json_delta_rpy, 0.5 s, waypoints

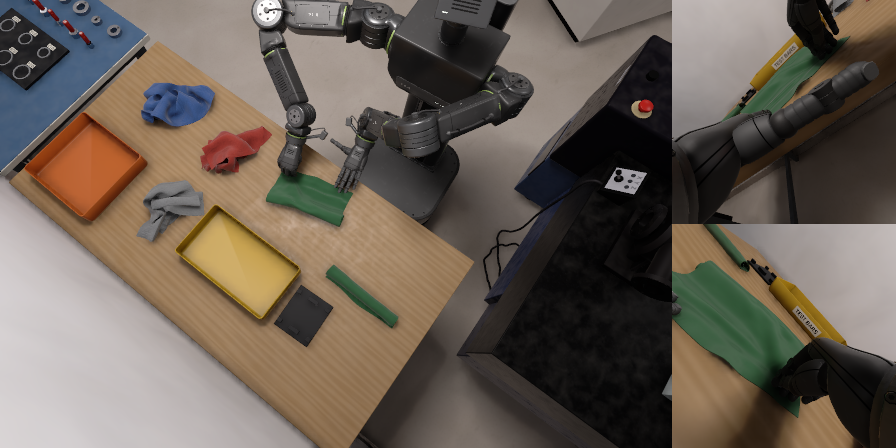R 492 -240 833, 14 3 -99, 97 19 14, 0, tips 11 46 102, 18 41 105, 3 38 105, -11 38 102, -23 40 92. L 378 -99 793, 21 2 -98, -97 -8 -21, 81, tips 103 -4 28, 22 -121 81, 4 -130 85, -15 -122 82, -34 -104 71. Base. Camera 874 176 2095, -24 -16 -96, -55 84 0

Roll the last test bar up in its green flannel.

{"right": {"position": {"x": -1.9, "y": -0.7, "z": -1.9}, "rotation": {"roll": 0.0, "pitch": 0.2, "yaw": 0.0}, "thumb": {"thumb_x": 7.0, "thumb_y": 29.4, "thumb_z": -20.7}, "index": {"index_x": -2.8, "index_y": -20.9, "index_z": -11.6}, "middle": {"middle_x": 1.9, "middle_y": -10.2, "middle_z": -7.0}, "ring": {"ring_x": 0.0, "ring_y": 0.2, "ring_z": 0.0}, "little": {"little_x": -0.1, "little_y": 0.7, "little_z": 0.0}}, "left": {"position": {"x": -0.5, "y": 0.1, "z": 0.2}, "rotation": {"roll": 0.0, "pitch": 0.1, "yaw": 0.0}, "thumb": {"thumb_x": 0.3, "thumb_y": 0.2, "thumb_z": 0.0}, "index": {"index_x": 0.0, "index_y": -0.1, "index_z": 0.2}, "middle": {"middle_x": -0.5, "middle_y": 0.9, "middle_z": 1.1}, "ring": {"ring_x": 0.0, "ring_y": 0.1, "ring_z": 0.1}, "little": {"little_x": 0.0, "little_y": 0.1, "little_z": 0.1}}, "base": {"forward": 0.1, "left": -0.1, "turn_left": 0.0}}
